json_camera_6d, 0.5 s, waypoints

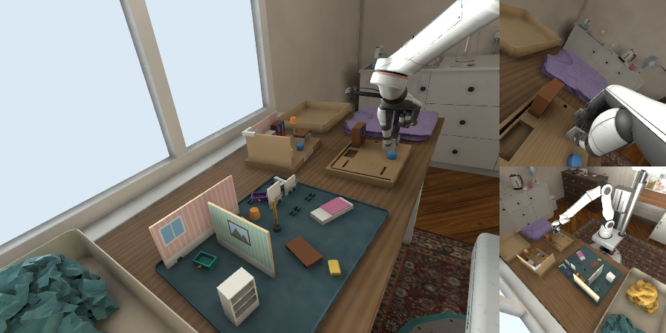R 487 -95 908, 19 85 49, 61 -49 62, 1, tips 21 54 176, 33 77 178, 9 77 178, -15 61 79, -31 59 72. Base. Camera 486, -14 -87 -47
{"arm": {"position": [0.487, -0.095, 0.908], "rotation": [-0.769, -0.179, 0.613, 0.610, -0.491, 0.622], "gripper": 0.001, "thumb": [0.021, 0.054, 0.176], "index": [0.033, 0.077, 0.178], "middle": [0.009, 0.077, 0.178], "ring": [-0.015, 0.061, 0.079], "little": [-0.031, 0.059, 0.072]}, "base": [0.000, 0.000, 0.000]}

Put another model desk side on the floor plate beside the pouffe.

{"arm": {"position": [0.488, -0.086, 0.914], "rotation": [-0.769, -0.178, 0.614, 0.610, -0.491, 0.622], "gripper": 0.000, "thumb": [0.022, 0.066, 0.173], "index": [0.032, 0.070, 0.176], "middle": [0.009, 0.072, 0.175], "ring": [-0.015, 0.061, 0.079], "little": [-0.030, 0.059, 0.072]}, "base": [0.000, 0.000, 0.000]}
